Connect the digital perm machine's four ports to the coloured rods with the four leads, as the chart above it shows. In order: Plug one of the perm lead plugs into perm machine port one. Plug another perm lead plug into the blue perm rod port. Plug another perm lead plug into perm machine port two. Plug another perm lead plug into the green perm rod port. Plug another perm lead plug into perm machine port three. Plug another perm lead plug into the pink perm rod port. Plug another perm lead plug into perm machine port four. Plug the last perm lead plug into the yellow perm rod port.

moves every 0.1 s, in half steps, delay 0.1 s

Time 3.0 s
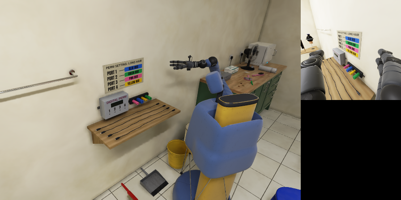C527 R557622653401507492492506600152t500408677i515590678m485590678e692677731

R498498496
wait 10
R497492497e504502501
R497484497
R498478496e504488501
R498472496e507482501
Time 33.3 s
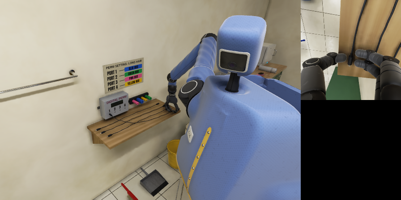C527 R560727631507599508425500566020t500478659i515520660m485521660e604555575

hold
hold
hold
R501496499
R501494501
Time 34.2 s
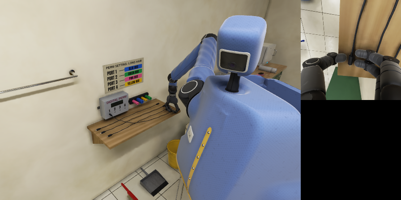C527 R560727631506599508425499566020t500478659i515520660m485521660e605555575

Rt500505499i500495500m500495500
Rt500505500m500495500
Rt500504500i500496501m500495500
Rt500503500i500497501m500495500
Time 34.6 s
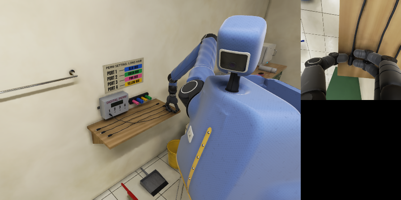C527 R560728631506599508425499566010t500483658i515515659m485516660e605555575

Rt500503500i500497501m500495500
Rt500498500i500496501m500501500
Rt500500499i500501501m500499500
Rt500505497i500497499m500495497
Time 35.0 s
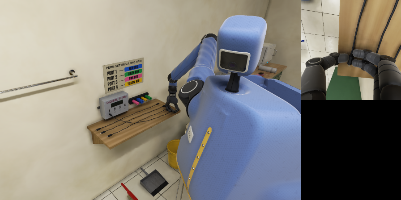C527 R560728631506599508425499566008t500482659i515513659m485514661e605555575

Rt500512494i500493497m500490495
Rt500515492i500490495m500487493
Rt500514492
Ri500490495
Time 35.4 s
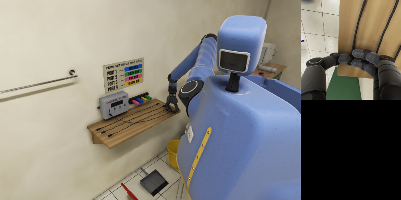C527 R560728631506599508425499566004t500486658i515512659m485512660e605555575

Ri500489495m500487494
R500498497
R497486497
R493474496499496499500
R480466495499484499500
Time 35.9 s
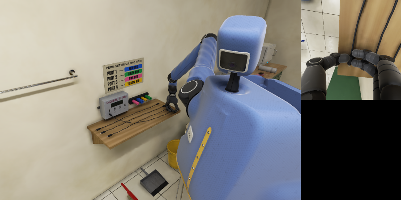C527 R559726631506599508424500565004t500486658i515512659m485512660e605554574

R463464492500474500500
R445456491500460500500t500515491i500490495m500486493
R430448492499450499500
R422444489497444500500e465478502
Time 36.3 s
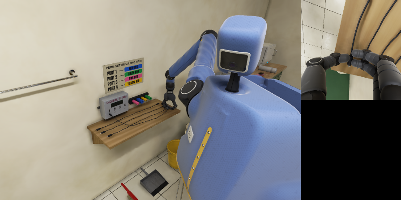C527 R549717630505599509410500543003t500486659i515511659m485512661e600547573

R420446488497442500500
R420452488499442501500
R420460488499440501500
R422472486497440500500
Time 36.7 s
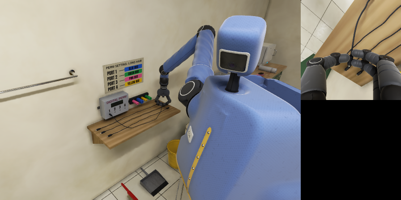C527 R532707628500600509400500500003t500486659i515511659m485512661e594541572

R425482486497442500500
R426492485497442500500
R427498483499442499500
R429504482499442499500
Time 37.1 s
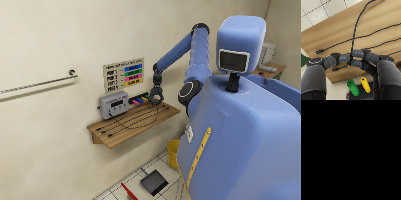C527 R516705625498600506409501458003t500486659i515511659m485512661e583540574

R433506483499446501500
R442508486499452501500
R453506488500462500500
R466502495500474500500
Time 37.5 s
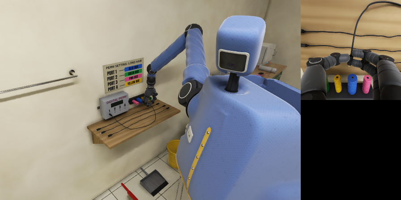C527 R504707622496600504429500429003t500486659i515511659m485512661e574541576

R473500502500486500500
R480498512500494500500
R485498513
R490498507
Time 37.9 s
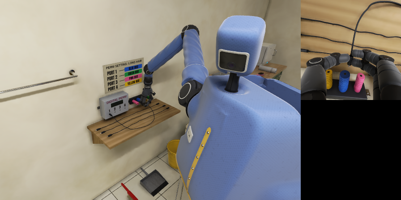C527 R499708624497600504435500424003t500486659i515511659m485512661e570543577

hold
hold
hold
hold
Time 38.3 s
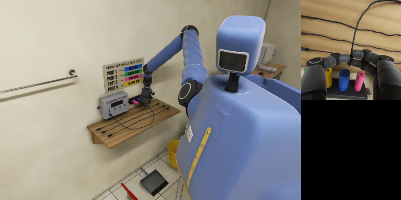C527 R498708624496600504434500425003t500486659i515511659m485512661e570544578

R501498499
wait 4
R504496498
hold
hold
